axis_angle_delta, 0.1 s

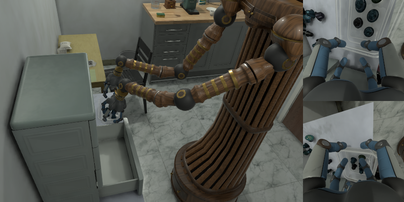R 746 -428 814, 30 3 -95, -54 83 -15, 65, tips 0 -42 179, 42 0 179, 0 42 179, -42 0 179. L 782 -195 820, 35 -11 -93, -69 -70 -18, 69, tips 0 44 179, 45 0 179, 0 -45 179, -45 0 179. Camera 894 948 1909, -25 -73 -64, -96 27 7

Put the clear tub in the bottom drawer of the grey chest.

right position: 0.0 0.6 -2.0; rotation: -0.31 -0.82 -0.49 0.1; gripper: 5.5; thumb: 0.0 0.5 0.0; index: -0.5 0.0 0.0; middle: 0.0 -0.5 0.0; ring: 0.5 0.0 0.0
left position: -0.2 0.0 -2.3; rotation: 0.06 -0.99 0.15 0.1; gripper: 6.0; thumb: 0.0 -0.5 0.0; index: -0.5 0.0 0.0; middle: 0.0 0.5 0.0; ring: 0.5 0.0 0.0
